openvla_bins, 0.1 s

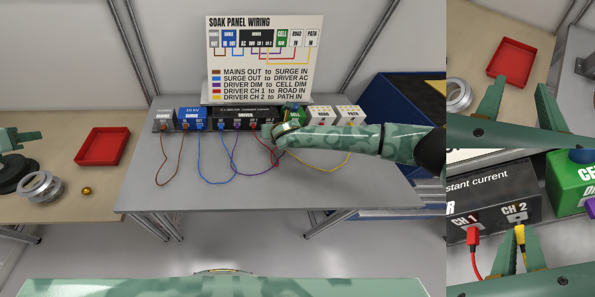R 189 -80 705, 3 -21 98, 100 0 -3, 12. L -489 -28 438, -14 -19 97, 98 -15 11, 40. Base. Head 0 52. Camera 563, 0 -62 -79

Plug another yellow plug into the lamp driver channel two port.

128 127 129 128 128 128 0 128 128 128 128 128 128 92 128 128 128 128 128
